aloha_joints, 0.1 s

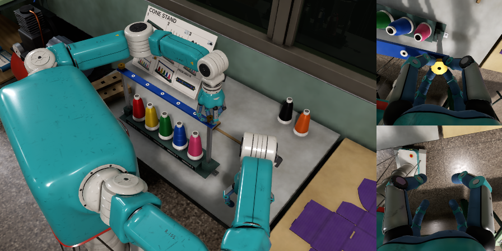R joints 69 103 -53 129 -69 91 -7, 313 -390 323, -1 0 -100, -62 -79 1, 59, tips 0 -36 123, 36 0 122, 0 36 123, -36 0 123. L joints 95 14 -67 72 -89 96 62, 444 -51 276, 0 0 -100, 97 -25 0, 19, tips 0 16 122, 16 0 122, 0 -16 123, -17 0 122. Torso joints 501. Base. Camera -66 -719 1116, 37 58 -72, 84 -54 -1
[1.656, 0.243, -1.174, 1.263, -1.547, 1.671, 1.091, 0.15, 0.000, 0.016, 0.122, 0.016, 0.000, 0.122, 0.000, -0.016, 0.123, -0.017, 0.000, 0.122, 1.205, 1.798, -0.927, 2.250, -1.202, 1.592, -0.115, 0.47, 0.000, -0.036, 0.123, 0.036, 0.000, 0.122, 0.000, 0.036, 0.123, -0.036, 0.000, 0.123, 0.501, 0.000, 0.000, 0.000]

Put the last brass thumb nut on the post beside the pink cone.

[1.649, 0.243, -1.179, 1.268, -1.553, 1.664, 1.093, 0.04, 0.000, -0.013, 0.101, -0.021, 0.000, 0.091, -0.002, 0.024, 0.089, 0.021, 0.000, 0.091, 1.205, 1.798, -0.927, 2.250, -1.202, 1.592, -0.115, 0.47, 0.000, -0.037, 0.123, 0.036, 0.000, 0.122, 0.000, 0.036, 0.123, -0.036, 0.000, 0.123, 0.501, 0.000, 0.000, 0.000]
